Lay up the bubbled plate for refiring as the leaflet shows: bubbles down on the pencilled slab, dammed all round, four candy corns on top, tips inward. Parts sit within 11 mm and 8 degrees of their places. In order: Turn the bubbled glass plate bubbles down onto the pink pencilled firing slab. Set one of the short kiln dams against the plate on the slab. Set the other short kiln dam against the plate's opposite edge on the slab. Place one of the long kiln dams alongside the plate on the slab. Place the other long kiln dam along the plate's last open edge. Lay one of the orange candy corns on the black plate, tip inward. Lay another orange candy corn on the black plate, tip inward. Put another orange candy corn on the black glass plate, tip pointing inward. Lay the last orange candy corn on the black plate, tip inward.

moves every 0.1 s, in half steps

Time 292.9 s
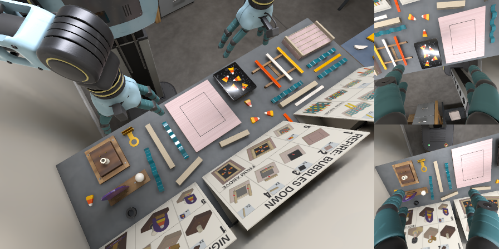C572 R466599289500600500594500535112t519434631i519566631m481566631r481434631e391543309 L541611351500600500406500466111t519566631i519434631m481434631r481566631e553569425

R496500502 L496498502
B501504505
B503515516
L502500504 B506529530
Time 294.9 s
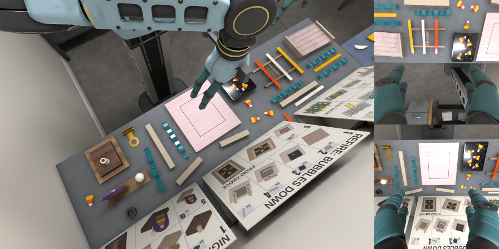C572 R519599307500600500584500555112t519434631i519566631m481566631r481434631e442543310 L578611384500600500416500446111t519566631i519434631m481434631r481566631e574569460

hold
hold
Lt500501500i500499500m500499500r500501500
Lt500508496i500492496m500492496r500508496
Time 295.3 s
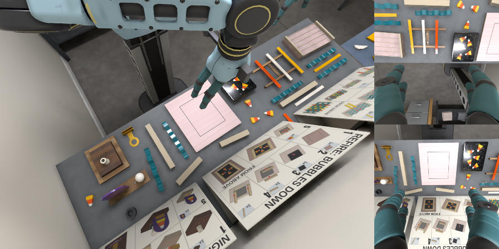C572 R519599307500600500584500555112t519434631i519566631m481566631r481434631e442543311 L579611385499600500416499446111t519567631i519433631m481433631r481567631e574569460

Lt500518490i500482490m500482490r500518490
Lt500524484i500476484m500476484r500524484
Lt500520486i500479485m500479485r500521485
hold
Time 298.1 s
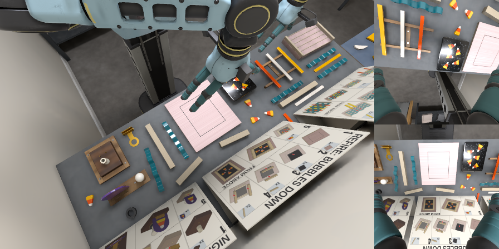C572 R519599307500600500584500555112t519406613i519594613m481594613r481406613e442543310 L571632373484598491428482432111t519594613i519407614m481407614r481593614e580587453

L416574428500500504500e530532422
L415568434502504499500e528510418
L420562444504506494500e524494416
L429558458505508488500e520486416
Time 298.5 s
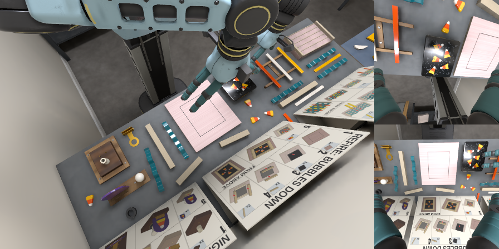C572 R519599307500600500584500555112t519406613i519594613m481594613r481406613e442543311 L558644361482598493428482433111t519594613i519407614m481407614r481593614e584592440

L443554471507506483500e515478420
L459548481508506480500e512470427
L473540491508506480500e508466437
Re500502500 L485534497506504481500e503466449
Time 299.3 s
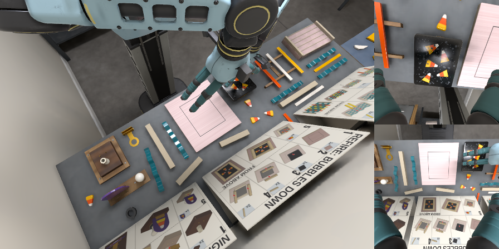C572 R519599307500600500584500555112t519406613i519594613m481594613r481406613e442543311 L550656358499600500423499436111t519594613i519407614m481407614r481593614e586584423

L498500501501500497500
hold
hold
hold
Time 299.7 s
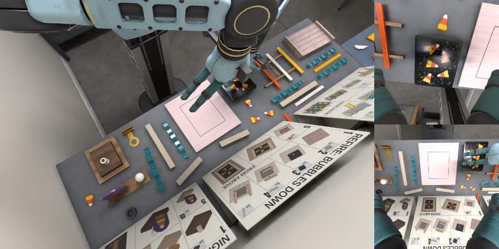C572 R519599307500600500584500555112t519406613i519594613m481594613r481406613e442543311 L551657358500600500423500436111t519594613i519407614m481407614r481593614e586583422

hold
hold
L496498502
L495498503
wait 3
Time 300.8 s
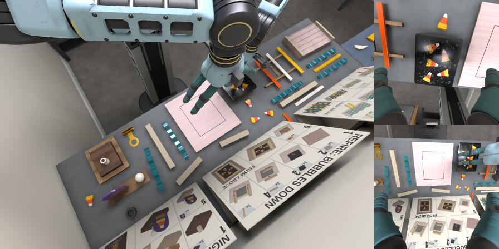C572 R518603307511599507582487555112t519411617i519589617m481589617r481411617e437545307 L550656358500600500423500436111t519589617i519412618m481412618r481588618e586583423

R480550506533496450500t500503501 Lt500498501i500504502m500504502r500496502
R481554507536494443500t500503501i500492503m500492503r500507503 Lt500492504i500504502m500504502r500496502
R481556507537496441500t500504502i500498501m500498501r500502501 Lt500497501i500504502m500504502r500496502
R481558507538496438500t500504502i500496501m500496501r500503501 Lt500496502
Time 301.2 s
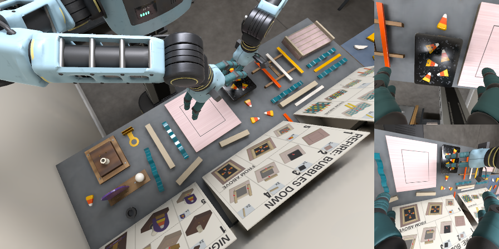C572 R517611309539588526572453552112t519416620i519584620m481584620r481415620e421555298 L550656358500600500423500436111t519584620i519417620m481417620r481583620e586583423

R479560508538496438500t500503502i500497502m500497502r500502502 Li500506503m500506503r500494503
R480562510538496438500t500507504i500489506m500489506r500510506 Lt500492505i500513507m500513507r500487507
R482562509536496439500t500502501i500497502m500497502r500502501 Lt500499500i500500501m500499500r500499500
R482564509536496439500t500505503i500492504m500492504r500508504 Lt500501499i500497498m500497498r500503498
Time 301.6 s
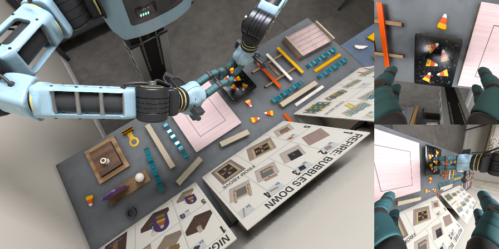C572 R515621311564563543549423540112t519421623i519578624m481578624r481421623e405573293 L550656358500600500423500436111t519579623i519423624m481422624r481577624e586583423

R483564506535498437500t500497498i500504498m500504498r500498498
R483566506535500437500 Li500497498
R483562506533500441500i500505497m500505497r500496497 Lm500499499
R485558505531502446500
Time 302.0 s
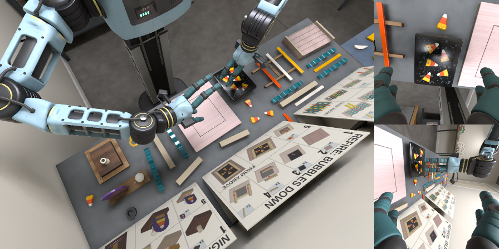C572 R513630312579530553519405524112t519419621i519581622m481581622r481419622e396594295 L550656358500600500423500436111t519581621i519418621m481419621r481581621e586583423

R487550505526502453500 Lr500501500
R491544505522502460500
R493534504518502469500
R496524505514502475500
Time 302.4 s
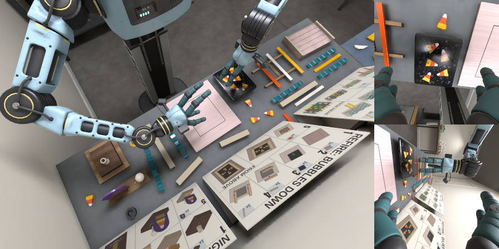C572 R512636313583506555498401513112t519418621i519582621m481582621r481419621e395608299 L550656358500600500423500436111t519581621i519418621m481419621r481582621e586583423

R496514505
hold
hold
hold
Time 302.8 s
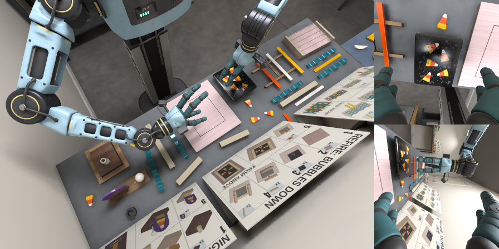C572 R511637313584500555494401510112t519418621i519582621m481582621r481419621e395612300 L550656358500600500423500436111t519581621i519418621m481419621r481582621e586583423

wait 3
R497498504 L501500502
hold
hold
R499498503
hold
hold
L499518503
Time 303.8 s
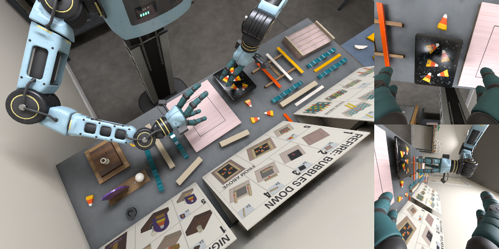C572 R511637313584500555494401510112t519418621i519582621m481582621r481419621e395612300 L550656358500600500423500436111t519581621i519418621m481419621r481582621e586583423

L497538504
L497562504
L499576503498500501500
L500580504
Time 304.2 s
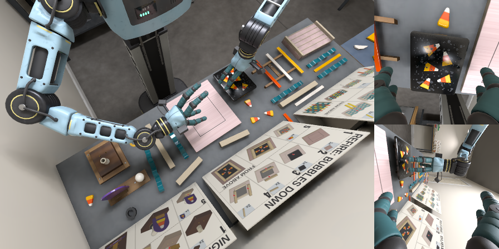C572 R511637313584500555494401510112t519418621i519582621m481582621r481419621e395612300 L550666358500600500423500436111t519581621i519418621m481419621r481582621e586586421

L500574504
L499558503
L497544504
L498526501
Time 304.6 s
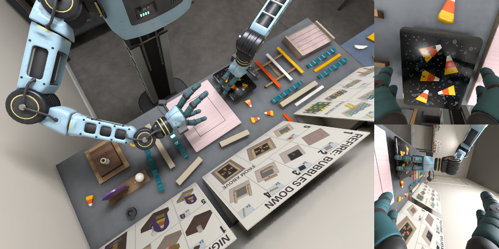C572 R511637313584500555494401510112t519418621i519582621m481582621r481419621e395612300 L550676359500600500423500436111t519581621i519418621m481419621r481582621e586590419

hold
hold
L499500503
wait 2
Lt500495504i500504503m500505504r500496503
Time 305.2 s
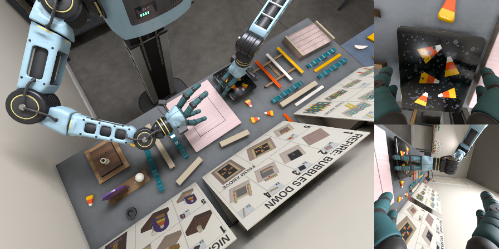C572 R511637313584500555494401510112t519418621i519582621m481582621r481419621e395612300 L550677359500600500423500436111t519581621i519418621m481419621r481582621e586591419

hold
Lt500494504
Lt500494504i500507504m500505503r500493504
Lt500494503i500507504m500505503r500493504
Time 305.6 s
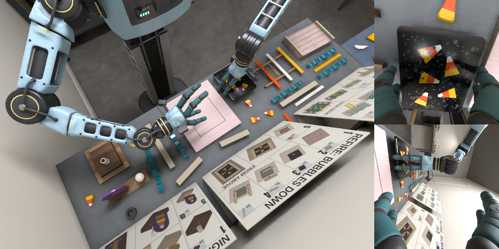C572 R511637313584500555494401510112t519418621i519582621m481582621r481419621e395612300 L550677358500600500423500436111t519575626i519424625m481424625r481576625e586591419

Lt500499500i500506504m500501500r500494504
Li500505503r500495503
Li500505503r500495503
Lt500501500i500500499m500499500r500494503
Lt500498501i500505502m500503502r500496502
Lt500493503i500514505m500511505r500487504
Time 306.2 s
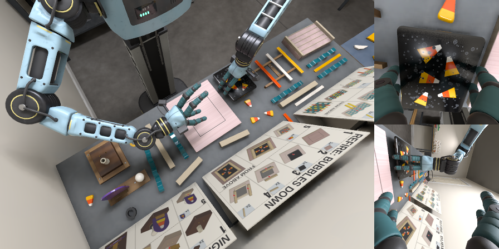C572 R511637313584500555494401510112t519418621i519582621m481582621r481419621e395612300 L550677358500600500423500436111t519574626i519428628m481424625r481570629e586591419

Lt500487505i500523507m500520507r500478506
L499498503499500503500t500487505i500525507m500521507r500476506
L499494503496500506500
L501488502491500513500
L502482504488500520500
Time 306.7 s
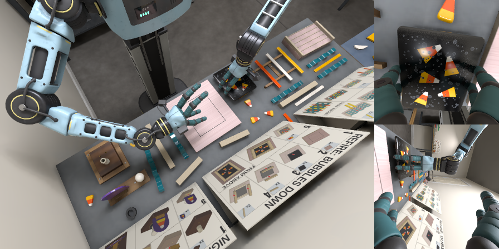C572 R511637313584500555494401510112t519418621i519582621m481582621r481419621e395612300 L550676358497600498423497436111t519572627i519430628m481426626r481568629e586591421

L503474505482500527500
L505468506479500533500
L508462507474500538500
L509460509472500541500
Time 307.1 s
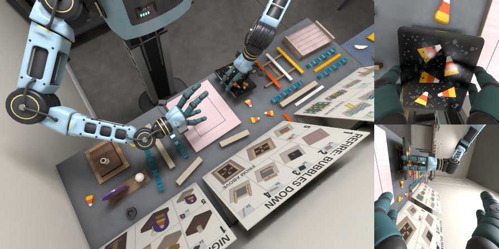C572 R511637313584500555494401510112t519418621i519582621m481582621r481419621e394612300 L550672359481597488425477437111t519572627i519430628m481426626r481568629e586590432

L513456512473500543500
L515454512473500543500
L509454500472500541500
L494456483473500539500
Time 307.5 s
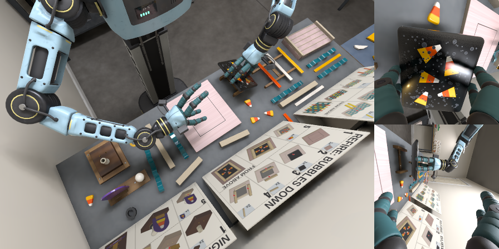C572 R511637313584500555494401510112t519418621i519582621m481582621r481419621e395612300 L552665360458587474434451443111t519572627i519430628m481426626r481568629e583590445

L477458464474498538500
L467458452474498538500
L461456446475500540500
L458456443473500540500
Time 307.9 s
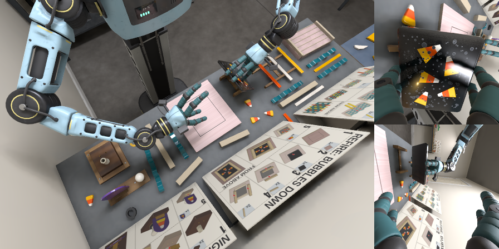C572 R511637313584500555494401510112t519418621i519582621m481582621r481419621e395612300 L548658353442572462447431451111t519572627i519430628m481426626r481568629e583590445

L457456441473500540500e510510463
L457456441472500541500e509514457
L457456441472500541500
L455456442472500541500
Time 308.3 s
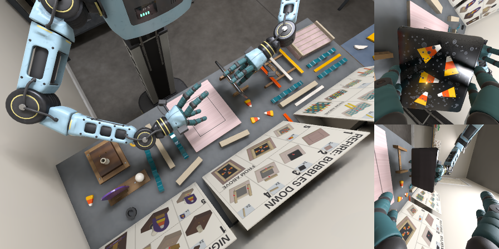C572 R511637313584500555494401510112t519418621i519582621m481582621r481419621e395612300 L541651343428551453464414463111t519572627i519430628m481426626r481568629e584593439

L456458444473498540500
L459460447474498538500
L461462450478500536500
L464464456479500533500
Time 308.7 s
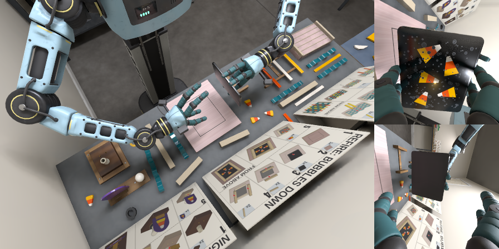C572 R511637313584500555494401510112t519418621i519582621m481582621r481419621e395612300 L535645334420528447483405475111t519572627i519429628m481426626r481568630e585598432

L466468459481500530500
L468472464482500527500
L472476472485500523500
L477480476487500518500
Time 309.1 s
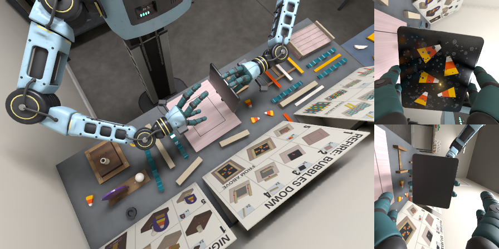C572 R511637313584500555494401510112t519418621i519582621m481582621r481419621e395612300 L530640327416510446498401485111t519572627i519429628m481425626r481568630e584603427

L481482480489500514500
L485484483492500511500
L490488489494500510500
hold
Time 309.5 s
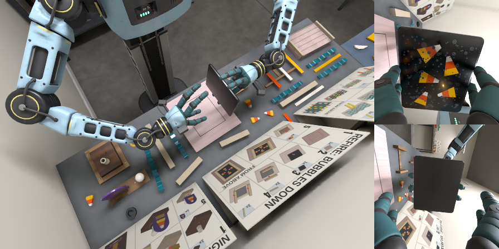C572 R511637313584500555494401510112t519418621i519582621m481582621r481419621e395612300 L527637324416501446505401490111t519572627i519429628m481425626r481568630e583607424

L496496500
hold
hold
Lt500490504i500524507r500477506
R500498504
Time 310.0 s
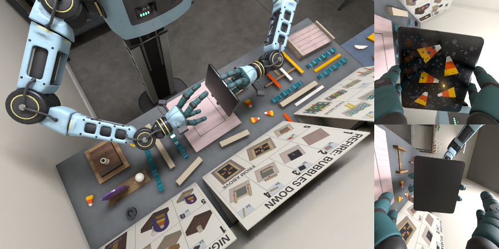C572 R511637313584500555494401510112t519418621i519582621m481582621r481419621e395612300 L527637324416499446507401490111t519572627i519429628m481425626r481568630e583607424

R513498512
R527498522500502500500
R543500532
R554500540
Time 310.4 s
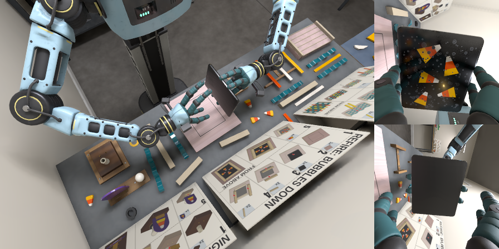C572 R515637315584500554494401510112t519418621i519582621m481582621r481419621e397613300 L527637324416499446507401490111t519572627i519429628m481425625r481568630e583607424

R557500541500502500500
R553498538
R543498532
R531498525
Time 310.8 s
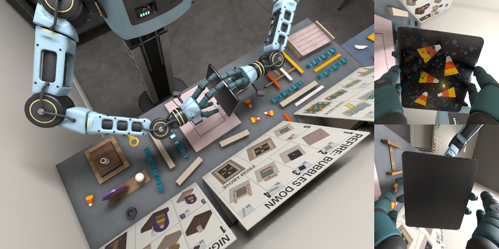C572 R524637321584500554494401510112t519418621i519582621m481582621r481419621e404616299 L527637324416499446507401490111t519572627i519429628m481425625r481568630e583607424

R517498516
hold
hold
R499498503
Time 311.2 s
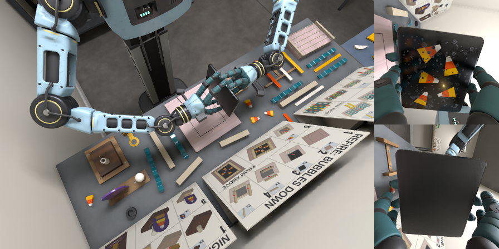C572 R526637323585500553494401510112t519418621i519582621m481582621r481419621e406616299 L527637324416499446507401490111t519572627i519429628m481425625r481568630e583607424

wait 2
Rt500506504i500495503m500495503r500505504
hold
Ri500495504m500495504 Lt500491503i500525507m500521507
Rt500504503i500496503m500496503r500505504
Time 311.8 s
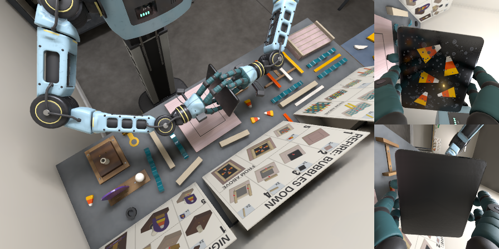C572 R526637323585500553494401510112t519424625i519578624m481577624r481423624e406616299 L527637324416499446507401490111t519572627i519429628m481425625r481568630e583607424

Rt500504503i500496503m500496503r500506504
Rt500504503i500494504m500495504r500501501
Rt500505503m500495503
Rt500506503i500498500m500494503
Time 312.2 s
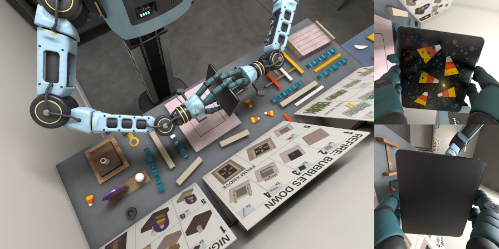C572 R526637323585500553494401510112t519428628i519575626m481573628r481423626e406616299 L527637324416499446507401490111t519572627i519429628m481425626r481568630e583607424

Rt500501500i500499500m500492503r500501500
Rm500497501
Rt500507502i500489505m500492503r500512505
Rt500513505i500481508m500484506r500520508
Rt500517506i500474509m500476507r500526509
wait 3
Lt500495502i500512505m500510505r500488504
Lt500501500i500499500m500499500r500501500
Lt500502499i500498499m500498499r500502499
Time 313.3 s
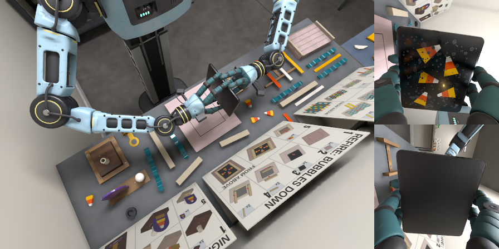C572 R526637323585500553494401510112t519430629i519573627m481570629r481426627e406616299 L527637324416499446507401490111t519573626i519427628m481423625r481569629e583607424

Lt500505497i500497497m500497497r500504497
Lt500513493i500487491m500489493r500516490
Lt500519488i500481487m500483489r500523485
L498500501t500512492i500485490m500489493r500517489
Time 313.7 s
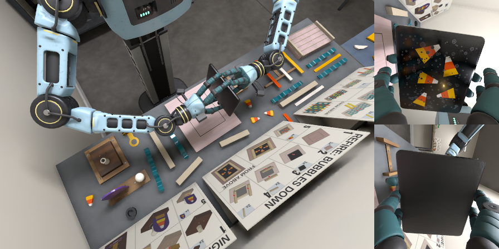C572 R526637323585500553494401510112t519430629i519573627m481569629r481426627e406617299 L527637324416499446507401490111t519589617i519413618m481410617r481586619e583607424

Lt500504496i500493495m500496497r500508494
Li500499499r500502499
Lt500501499
hold
hold
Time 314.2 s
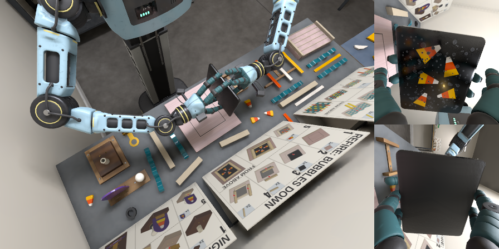C572 R526637323585500553494401510112t519430629i519573627m481569629r481426627e406617299 L527637324416499446507401490111t519588618i519412617m481410616r481590616e583607424

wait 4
L523498518t500487508i500513508m500513508r500489506
L548498532504500498500e506478526
L572500540517498494500t500488507i500512507m500512507r500489506e510462533
R496498502 L582500532530498489500t500489507i500510506m500510506r500490506
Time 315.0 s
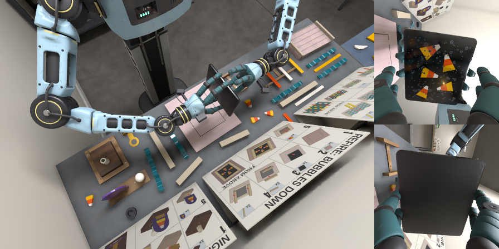C572 R526637323585500553494401510112t519430629i519573627m481569629r481426627e406617299 L533637327416502445506401488111t519576625i519423624m481421623r481580622e584604427

R490504498496500505500 L569500512546496485500t500489506i500512507m500513508r500488508
R481512494493500508500 L548498489558496482500t500489504i500511505m500512506r500489507
R468520490489500514500 L531498473563492479500t500488502i500511503m500512504r500489505
R459528485486500521500t500517505i500476507m500478506r500523507 L523498466567488477500t500487501i500510502m500511502r500488503
